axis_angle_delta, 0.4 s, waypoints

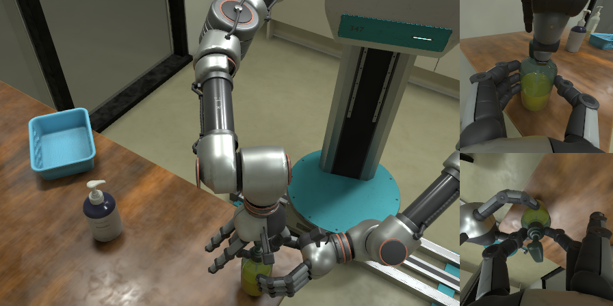R 731 -187 127, -1 0 -100, 45 -89 0, 23, tips 0 -22 144, 23 89 140, 0 19 146, -23 89 140. L 728 -175 68, 43 -89 -17, -90 -44 0, 54, tips 0 38 144, 23 -34 146, 0 -34 146, -23 -33 147. Base. Camera 1183 -106 871, -67 -20 -72, -29 96 0

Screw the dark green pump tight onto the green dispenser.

right position: 0.0 0.0 0.0; rotation: 0.00 0.00 -1.00 46.7; gripper: 0.8; thumb: 0.0 0.6 -0.2; index: 0.0 -0.1 0.1; middle: 0.0 -1.0 -0.4; ring: 0.0 -0.1 0.1
left position: 0.0 0.0 0.0; gripper: 3.9; thumb: 0.0 -2.8 -0.7; index: 0.0 1.7 -0.4; middle: 0.0 1.6 -0.3; ring: 0.0 1.5 -0.4
base: 0.0 0.0 0.0
